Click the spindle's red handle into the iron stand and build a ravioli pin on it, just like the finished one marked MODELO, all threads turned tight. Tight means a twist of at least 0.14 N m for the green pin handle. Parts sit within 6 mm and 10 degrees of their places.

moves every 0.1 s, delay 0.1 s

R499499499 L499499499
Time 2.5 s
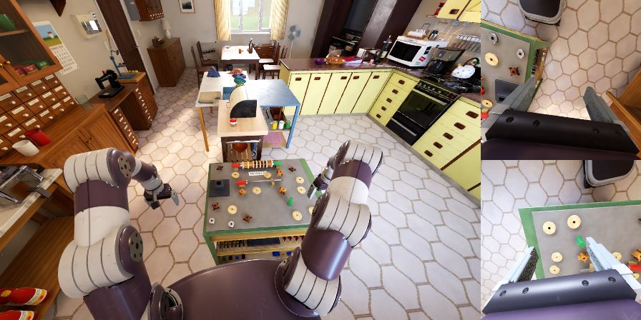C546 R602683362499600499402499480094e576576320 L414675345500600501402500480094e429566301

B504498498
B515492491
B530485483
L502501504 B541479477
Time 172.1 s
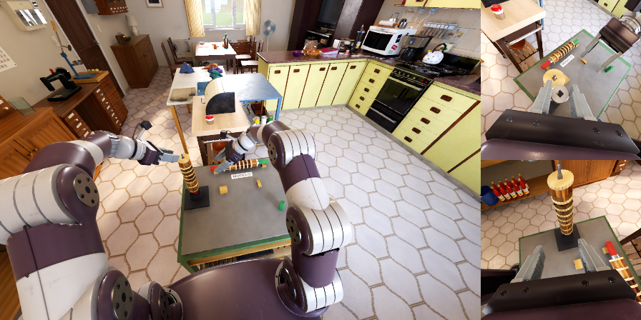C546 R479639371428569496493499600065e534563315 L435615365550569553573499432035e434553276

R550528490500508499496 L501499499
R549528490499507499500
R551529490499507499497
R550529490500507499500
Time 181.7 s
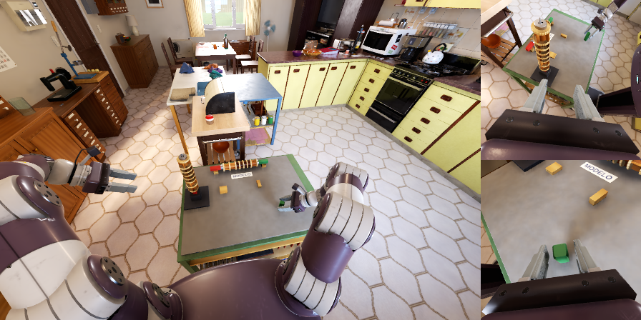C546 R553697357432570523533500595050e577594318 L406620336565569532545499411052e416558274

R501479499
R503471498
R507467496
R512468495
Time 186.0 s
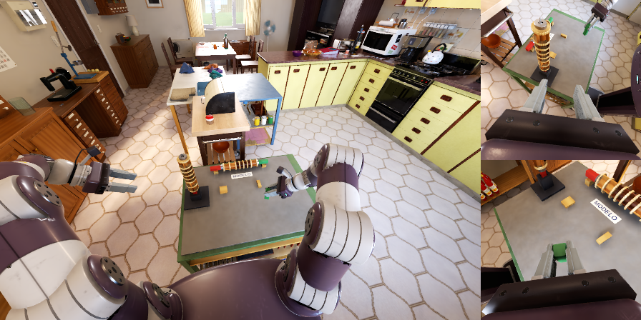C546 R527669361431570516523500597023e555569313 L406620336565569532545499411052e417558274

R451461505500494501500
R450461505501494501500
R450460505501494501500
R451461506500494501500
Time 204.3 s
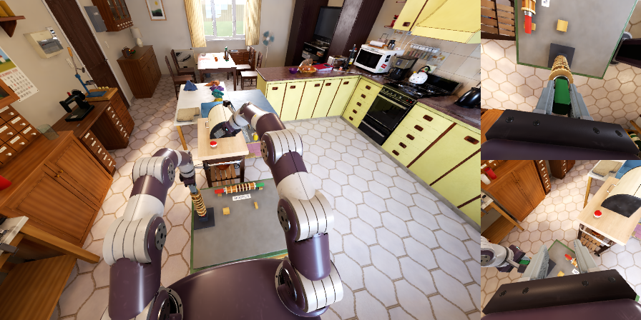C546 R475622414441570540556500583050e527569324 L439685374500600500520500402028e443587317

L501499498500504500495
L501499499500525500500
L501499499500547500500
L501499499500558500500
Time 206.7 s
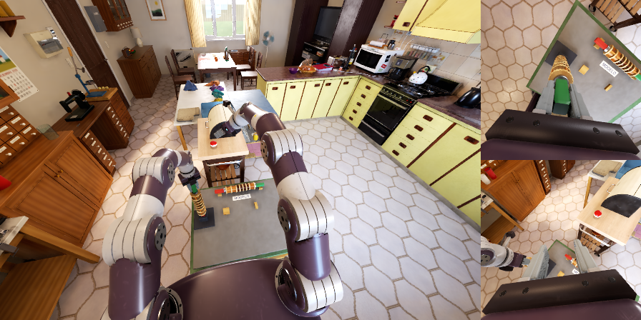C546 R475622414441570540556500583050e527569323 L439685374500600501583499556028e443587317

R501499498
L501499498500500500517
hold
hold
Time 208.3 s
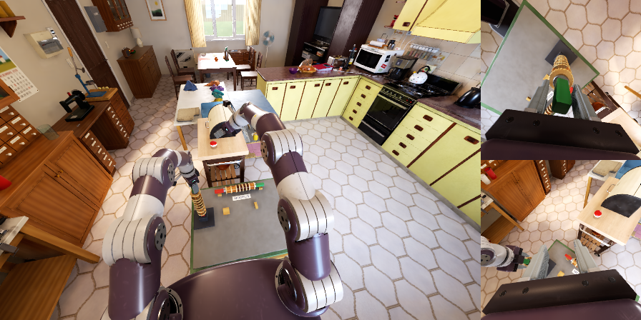C546 R475622414441570540556500583050e527569324 L439685374501600501418500558045e443587317

L500499499500439500500
L500499498500439500500
L501499498500440500500
L501499498500439500500
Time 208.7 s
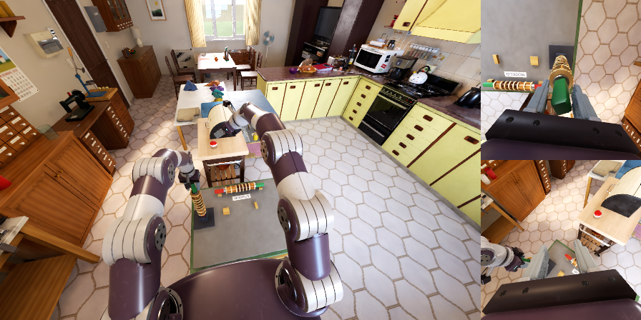C546 R475622414441570540556500583050e527569324 L439685374500600501404500473045e443587317

L500499499500438500500
L500499499500438500500
L500499499500438500500
L500499498500440500500
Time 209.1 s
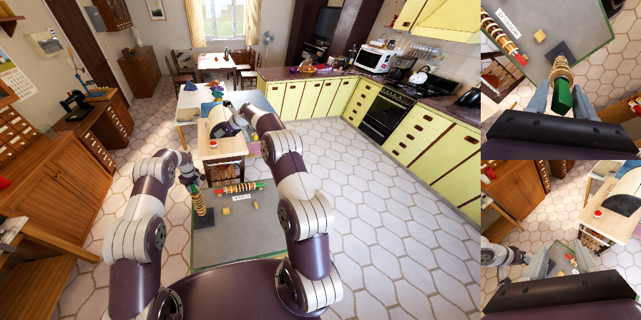C546 R475622414441570540556500583050e527569324 L439685374500600500462500407045e443587317

L500499498500440500500
L500499498500441500500
L500499499501451500500
L500499499501464501479
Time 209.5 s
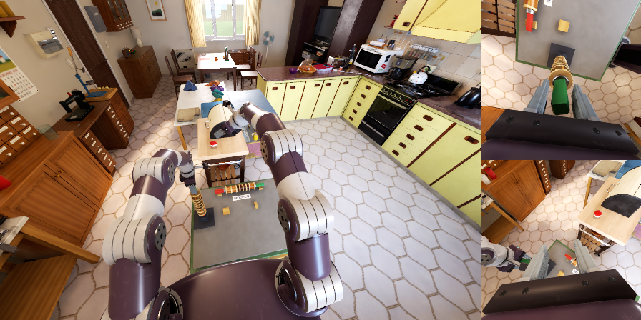C546 R475622414441570540556500583050e527569324 L439685374501600500542500409045e443587317

L501498499500482500500
L501499499500494500500
L501499498500499500500
L501499498500504500500
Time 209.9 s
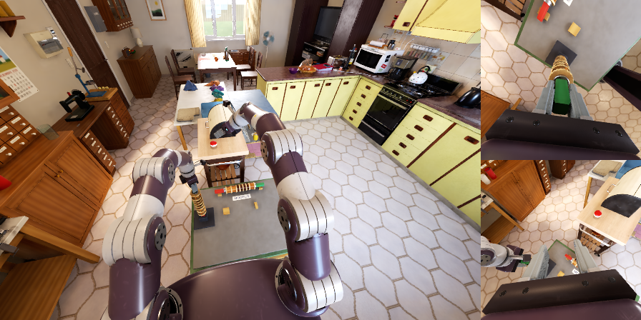C546 R475622414441570540556500583050e527569324 L439685374500600500557500418028e443587317

L501499498500525500495
L501499498500548500500
L501499499500559500500
L501499499500560500500
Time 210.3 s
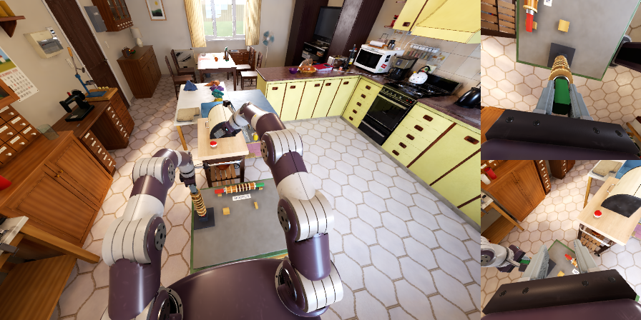C546 R475622414441570540556500583050e527569324 L439685374500600500502500400028e443587317

L501499499500561500500
L501499499500562500500
L501499499500561500500
L501499499500561500500
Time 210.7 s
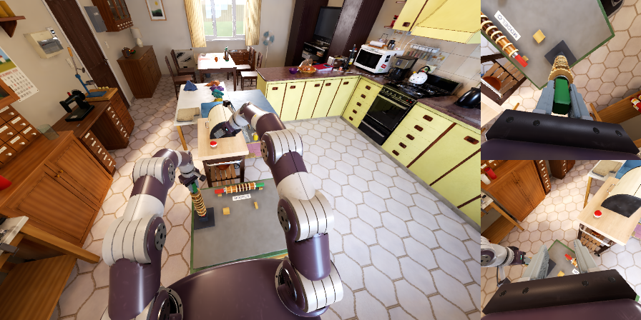C546 R475622414441570540556500583050e527569324 L439685374500600501423500436028e443587317

L501499499500561500500
L501499499500562500500
L501499499500561500500
L501499499500560500500
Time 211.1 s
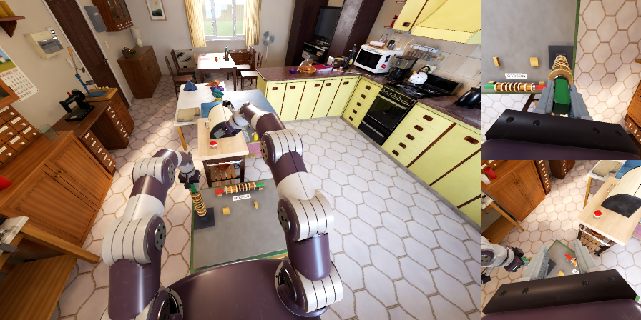C546 R475622414441570540556500583050e527569324 L439685374500600501402500520028e443587317

L501499499500560500500
L501499499500561500500
L501499499500562500500
L501499499500562500500
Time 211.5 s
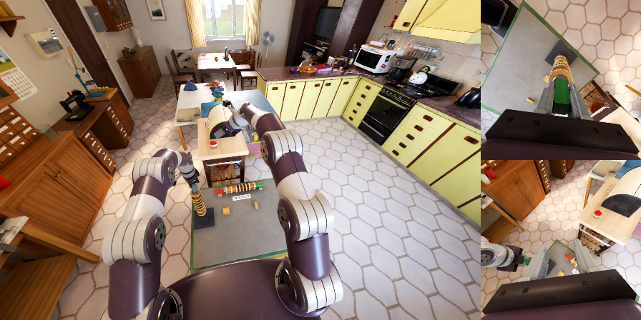C546 R475622414441570540556500583050e527569324 L439685374500600501454500589028e443587317

L501499499500561500500
L502499499500561500500
L502499498500561500500
L501499498500560500500
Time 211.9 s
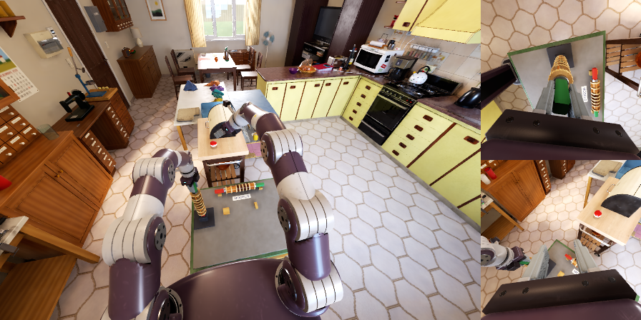C546 R475622414441570540556500583050e527569324 L439685374500600501541499591028e443587317

L501499498500548500500
L501499498500534500500
L501499498500519500500
hold
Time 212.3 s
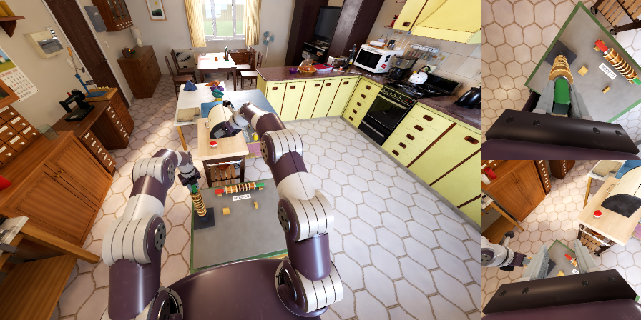C546 R475622413441570540556500583050e527569323 L439685374500600501582499558028e443587317

hold
hold
L501499498500500500517
hold
hold
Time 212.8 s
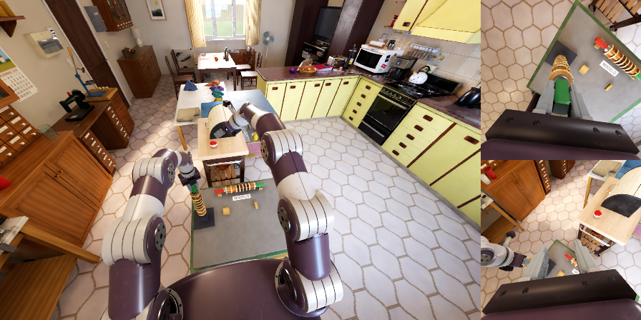C546 R475622413441570540556500583050e527569323 L439685374501600501582499557042e443587317

hold
L500499499500487500500
L500499499500463500500
L500499499500445500500
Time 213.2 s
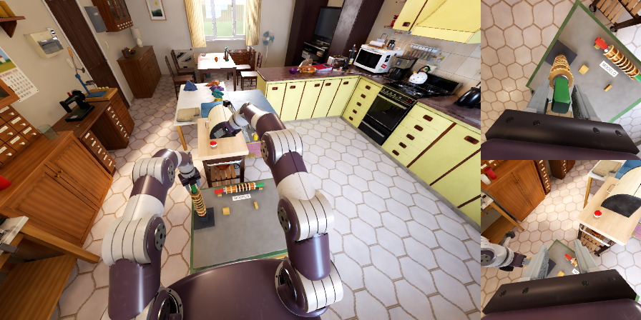C546 R475622414441570540556500583050e527569324 L439685374501600500573499568045e443587317

L500499499500439500500
L500499499500439500500
L501499499500439500500
L501499498500439500500
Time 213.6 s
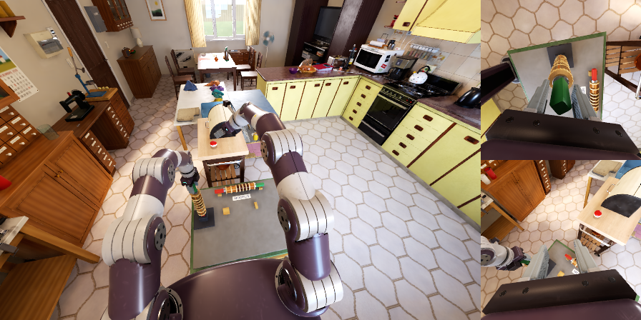C546 R475622414441570540556500583050e527569324 L439685374501600501494499600045e443587317

L500499498500439500500
L500499499500438500500
L500499499500439500500
L500499499500439500500
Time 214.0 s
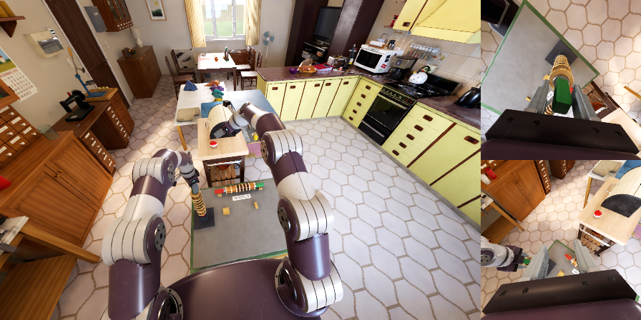C546 R475622414441570540556500583050e527569324 L439685374501600501418500557045e443587317

L500499498500440500500
L500499498500438500500
L501499499500439500500
L501499499500440500500
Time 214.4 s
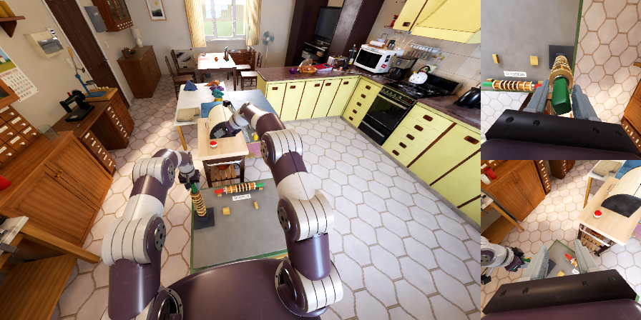C546 R475622414441570540556500583050e527569324 L439685374500600501404500472045e443587317

L500499499500439500500
L500499498500438500500
L500499498500439500500
L500499499500439500500
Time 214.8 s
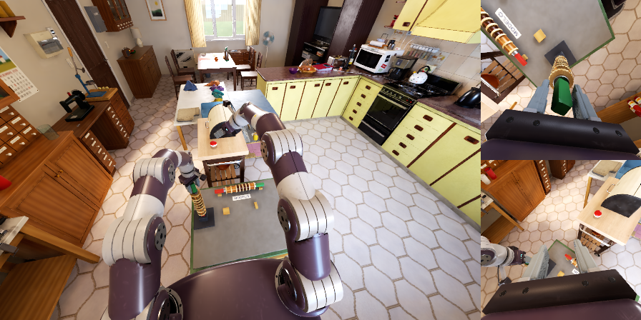C546 R475622414441570540556500583050e527569324 L439685374500600500462500408045e443587317

L500499499501438500500
Re500503502 L500499499501445500500e500498503
L500498498500458500500
L500499499500473500479
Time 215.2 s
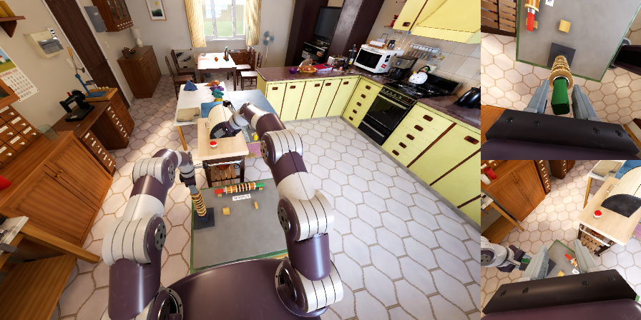C546 R475622414441570540556500583050e527570324 L439685374501600501542500409045e443587318

hold
L501499499500497500500
hold
L501499498500514500500
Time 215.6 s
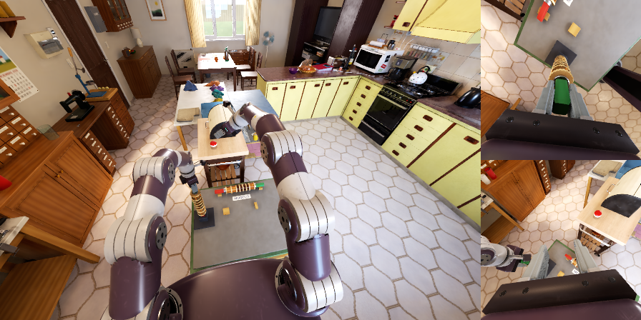C546 R475622414441570540556500583050e527570324 L439685374501600500557500418028e443587318

L501499498500538500495
L500499498500555500500
L500499499500561500500
L500499499500560500500
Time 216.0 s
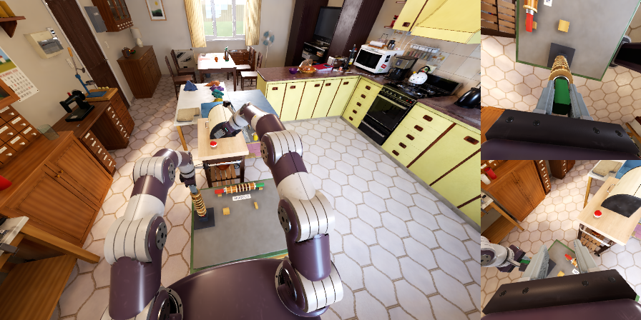C546 R475622414441570540556500583050e527570324 L439685374500600500503500400028e443587318

L501499499500561500500
L501499499500561500500
L501499499500561500500
L501499499500561500500
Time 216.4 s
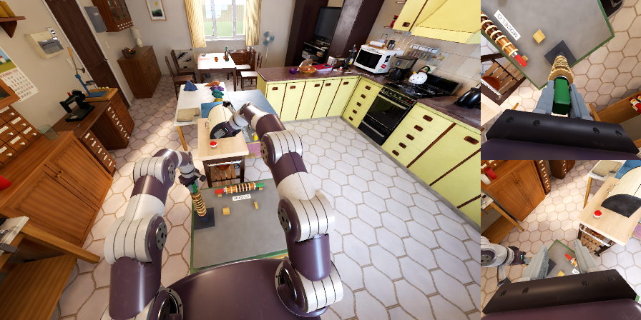C546 R475622414441570540556500583050e527570324 L439686374500600500424500435028e443587318

L501499499500561500500
L501499499500561500500
L501499499500562500500
L501499499500561500500
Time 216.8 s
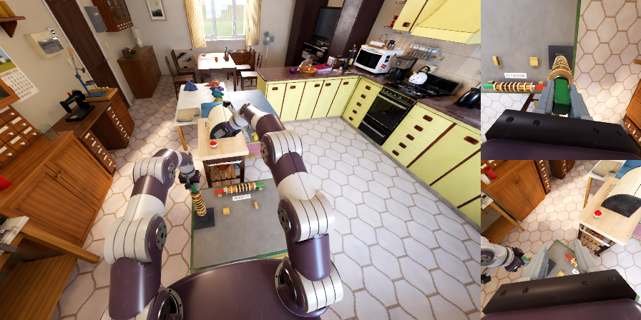C546 R475622414441570540556500583050e527570324 L439686374500600501402500519028e443587318

L501499499500562500500
L501499499500561500500
L502499499500561500500
L502499499500561500500
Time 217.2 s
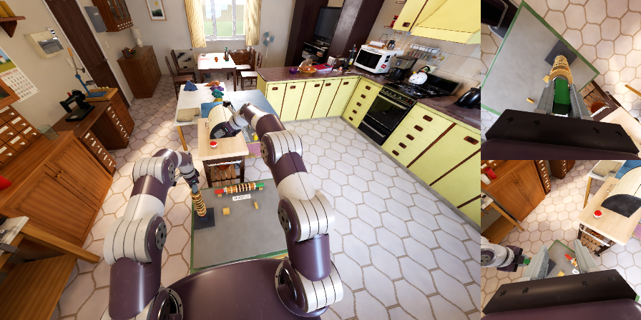C546 R475622414441570540556500583050e527570324 L439686374500600501454499589028e443587318

L502499499500561500500
L502499498500561500500
L502499498500562500500
L502499498500554500500
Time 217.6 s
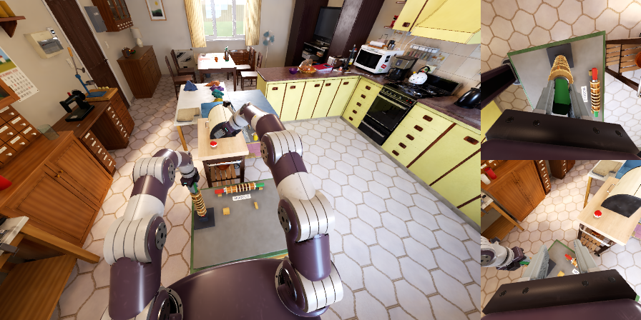C546 R475622414441570540556500583050e527570324 L439686374500600501541499591028e443587317

L501499498500542500500
L501499498500527500500
L501499498500512500500
hold
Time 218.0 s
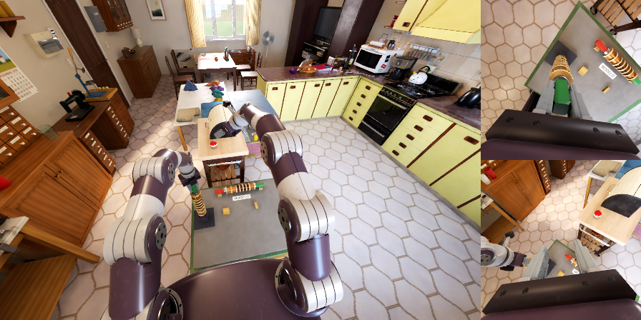C546 R475622413441570540556500583050e527570323 L439686374501600501582499558028e443587317

hold
L501499498500500500517
hold
hold
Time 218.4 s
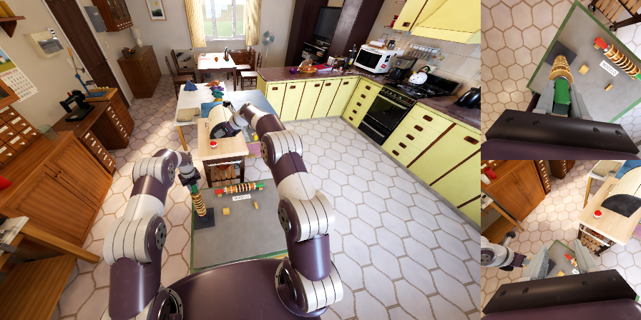C546 R475622413441570540556500583050e527570323 L439686374501600501582499557042e443587317

hold
L500499499500496500500
L500499499500475500500
L500499499500452500500
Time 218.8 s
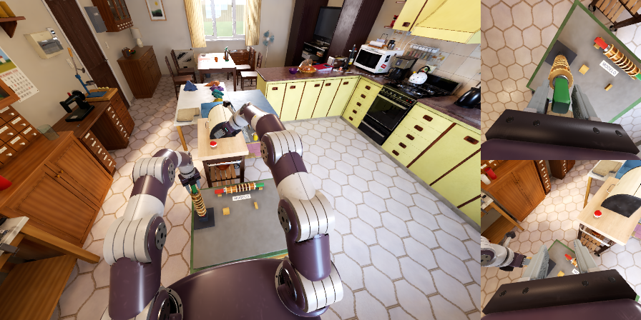C546 R475622414441570540556500583050e527570324 L439686374501600501579499562045e443587318

L500499499500441500500
L501499499500439500500
L501499498500438500500
L500499498500438500500
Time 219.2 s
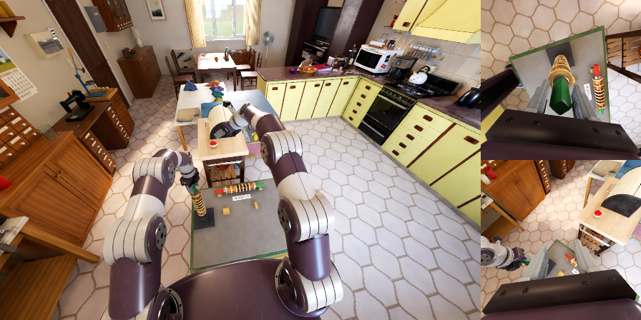C546 R475622414441570540556500583050e527570324 L439686374501600501506499600045e443587317

L500499499500439500500
L500499499500439500500
L500499499500438500500
L500499498500438500500
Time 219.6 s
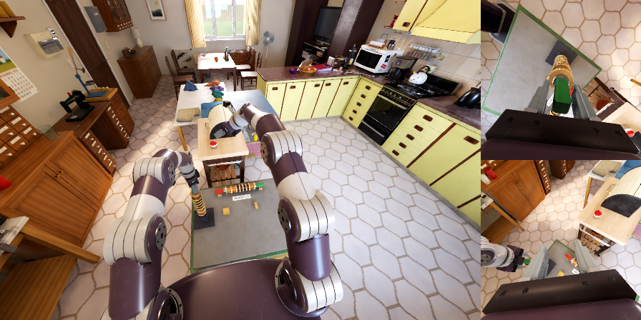C546 R475622414441570540556500583050e527570324 L439686374500600501426500567045e443587317

L500499498500438500500
L501499499500439500500
L501499499500440500500
L500499499500439500500
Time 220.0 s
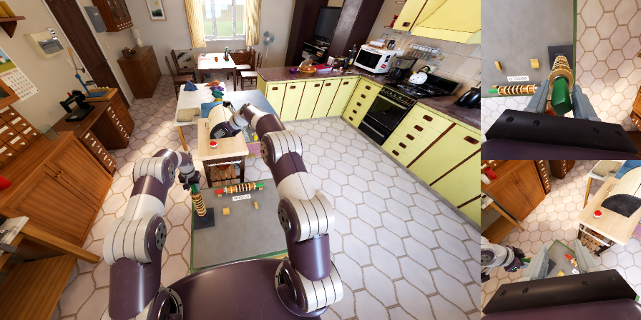C546 R475622414441570540556500583050e527570324 L439686374500600501401500483045e443587317

L500499498500439500500
L500499498500439500500
L500499499500439500500
L500499499501439500500
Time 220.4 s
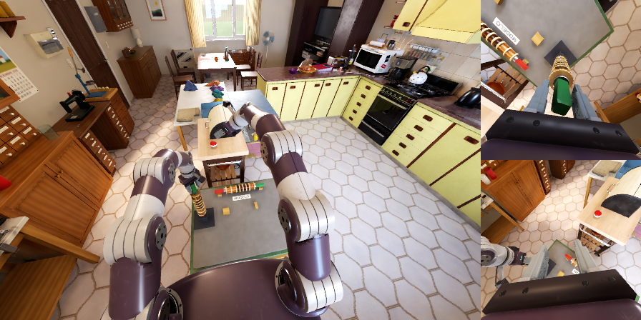C546 R475622414441570540556500583050e527570324 L439686374500600500452500412045e443588318

L500499498501439500500
L500499498500441500500
L500498499500452500500
L501499499500465500479
